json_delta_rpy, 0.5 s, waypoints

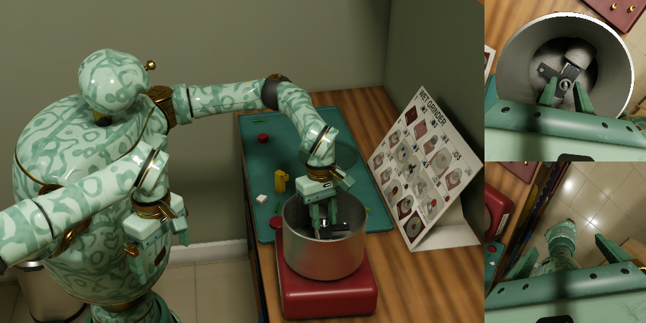R 312 -229 327, 1 0 -100, -29 -96 0, 110. L 547 102 202, 10 -12 -99, -74 -68 0, 32. Base. Camera 767 -914 1091, -31 76 -57, 94 34 -6

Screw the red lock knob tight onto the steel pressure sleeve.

{"right": {"position": {"x": -0.1, "y": 0.0, "z": 0.1}}, "left": {"position": {"x": -24.6, "y": 48.0, "z": 65.3}, "rotation": {"roll": 0.6, "pitch": 0.8, "yaw": 8.0}}}
